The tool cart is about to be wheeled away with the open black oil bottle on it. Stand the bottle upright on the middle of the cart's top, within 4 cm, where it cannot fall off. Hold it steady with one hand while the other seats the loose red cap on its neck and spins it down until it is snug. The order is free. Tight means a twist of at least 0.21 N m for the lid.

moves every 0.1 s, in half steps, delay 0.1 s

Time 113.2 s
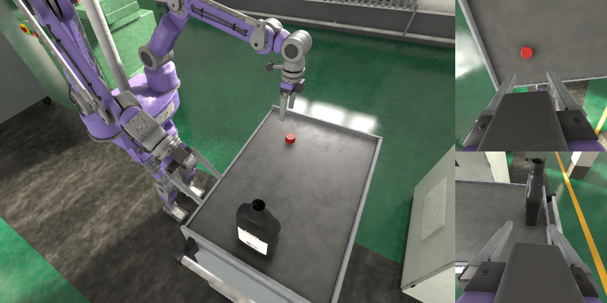C548 R486641340570553452443499418080e391544423 L551647423499600500444500417067e468566481

R538534470487500482500 L522564492
R530522479490500486500 L511548498500500500500
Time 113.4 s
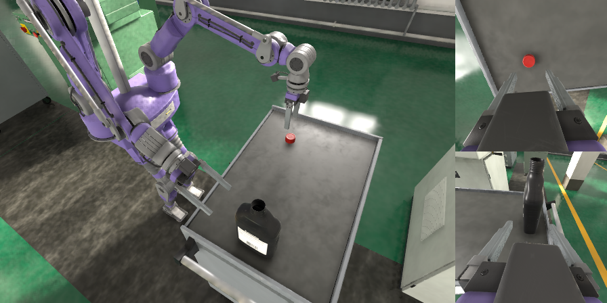C548 R492646335574543448443500418080e400549414 L555656421500600500443500418063e472571479

R520514487494500491500 L504530500
R509506494498500496500 L500512500
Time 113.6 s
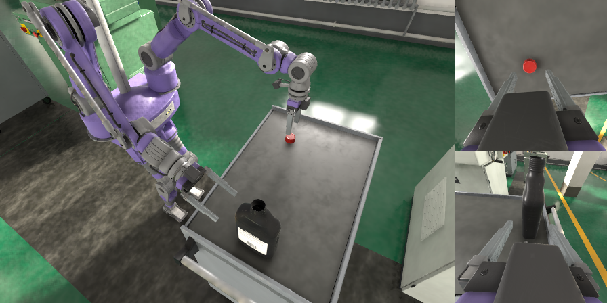C548 R495649333577536447443500418080e405553409 L557662421500600500443500418063e474574478

hold
hold
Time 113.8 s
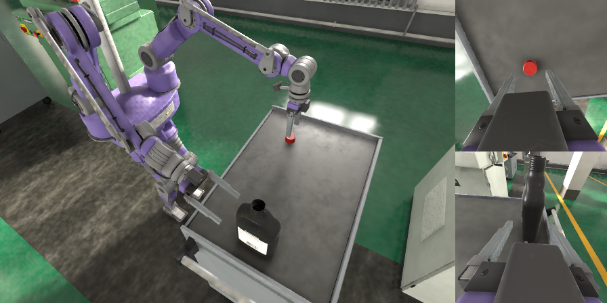C548 R496650332577534446443500418080e407555408 L557664421500600500443500418063e474574478

hold
hold
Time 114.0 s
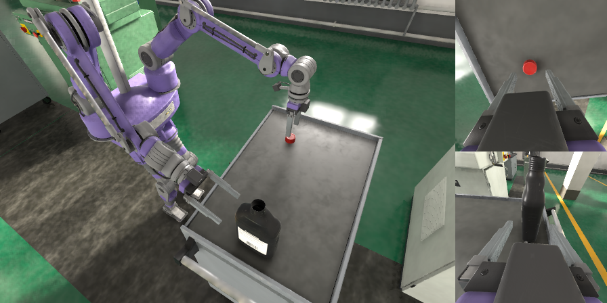C548 R496650332577534446443500418080e407555408 L557663421500600500443500418063e474574478

R514500490 L501516503
R527500480 L502530504
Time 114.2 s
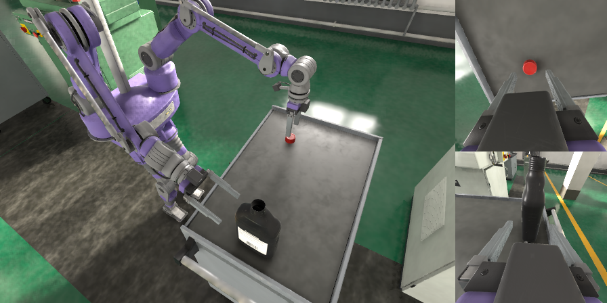C548 R496650332577534446443500418080e407555408 L557663421500600500443500418063e474574478

R544500469 L502536504
R556500460 L501536503
